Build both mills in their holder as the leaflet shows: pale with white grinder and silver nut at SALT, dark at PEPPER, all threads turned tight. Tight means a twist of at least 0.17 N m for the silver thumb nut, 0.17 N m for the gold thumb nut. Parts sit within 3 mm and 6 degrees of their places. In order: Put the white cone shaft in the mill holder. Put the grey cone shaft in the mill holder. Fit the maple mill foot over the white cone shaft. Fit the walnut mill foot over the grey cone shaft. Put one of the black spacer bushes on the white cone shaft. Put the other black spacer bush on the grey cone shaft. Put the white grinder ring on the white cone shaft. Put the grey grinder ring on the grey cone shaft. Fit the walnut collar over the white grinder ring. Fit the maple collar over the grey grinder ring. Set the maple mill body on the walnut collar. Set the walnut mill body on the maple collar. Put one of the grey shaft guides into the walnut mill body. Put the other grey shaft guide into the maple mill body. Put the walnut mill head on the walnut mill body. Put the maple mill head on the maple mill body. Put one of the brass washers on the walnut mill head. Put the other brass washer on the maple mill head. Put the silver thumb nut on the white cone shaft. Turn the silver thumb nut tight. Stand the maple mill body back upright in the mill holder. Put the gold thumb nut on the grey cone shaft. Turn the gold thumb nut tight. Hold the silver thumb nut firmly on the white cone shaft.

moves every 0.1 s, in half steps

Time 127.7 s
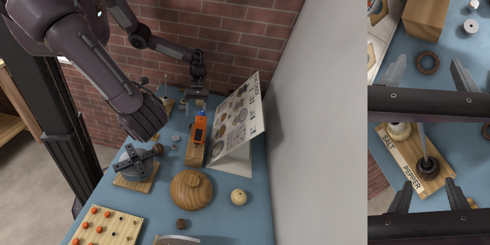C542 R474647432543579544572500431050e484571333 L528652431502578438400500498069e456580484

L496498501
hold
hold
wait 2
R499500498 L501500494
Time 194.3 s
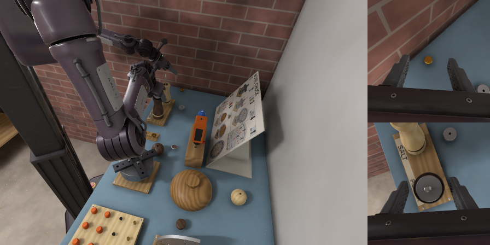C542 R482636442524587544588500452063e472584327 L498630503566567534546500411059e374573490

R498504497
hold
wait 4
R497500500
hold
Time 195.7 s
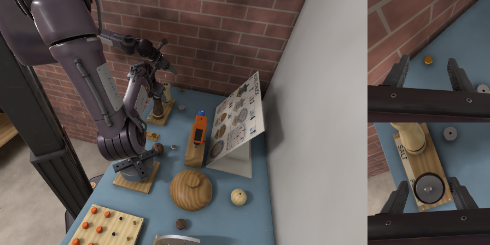C542 R482636442524587544588500452063e472584327 L498630503566567534546500411059e374573490

hold
hold
R498498497500500500494
hold
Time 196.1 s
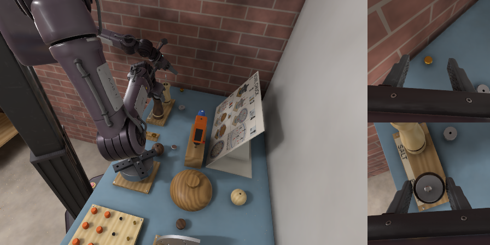C542 R482636442524587544588500452051e472584327 L498630503566567534546500411059e374573490

R499498498500500500494
hold
R500500497500500500494
hold
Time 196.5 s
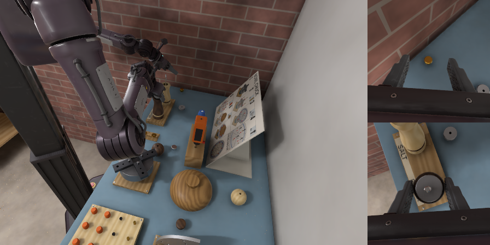C542 R482636442524587544588500452048e472584327 L498630503566567534546500411059e374573490

hold
hold
hold
hold
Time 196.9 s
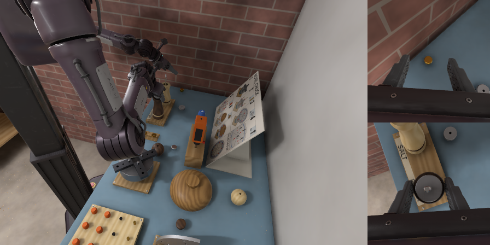C542 R482636442524587544588500452048e472584327 L498630503566567534546500411059e374573490

hold
R499500496
hold
hold
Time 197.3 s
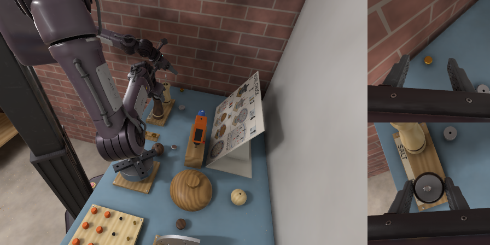C542 R482636442524587544588500452048e472584327 L498630503566567534546500411059e374574490

hold
R501500494
R502500496500500500500
R502500496501500502500
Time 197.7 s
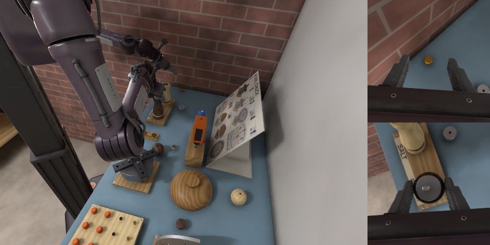C542 R482636441523587544588501452048e471584327 L498630503566567534546500411059e374574490

hold
hold
hold
R499500498499500498516
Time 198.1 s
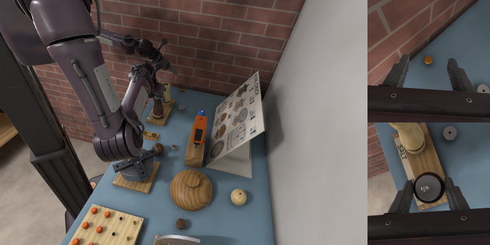C542 R482636441523587544588501452048e471585327 L498630503566567534546500411059e374574490

R498498497
R493486485500500497500
R486472473
R478456462
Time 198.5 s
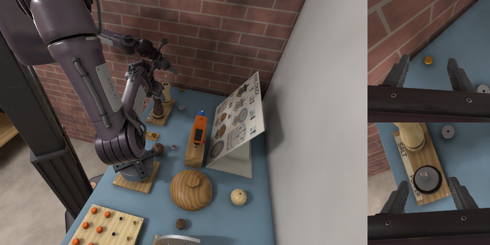C542 R480632438524587544588500452064e472583324 L498630503566567534546500411059e374574490

R476446456500500500494
R494438472500496500500
R517436499500492500500
R541440527500488500500
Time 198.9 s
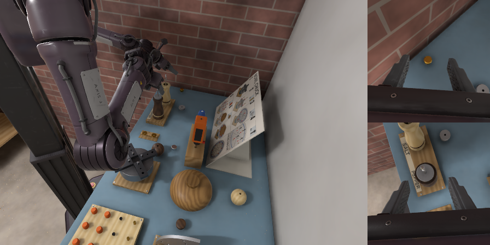C542 R481618434522586545590500456057e463584320 L498630503566567534546500411059e374573490

R559454543500486500494
R569486550497486500495
R572516550499486498500
R564546544502488499500
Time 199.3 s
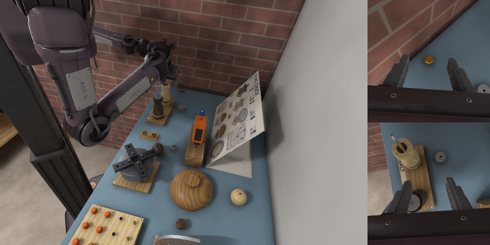C542 R496618446516587547594500467052e445591343 L498631504566567534546500411059e374574490

R550570532502490499500
R541580524502492499500
R534586521502494499500
R530586520502494499500
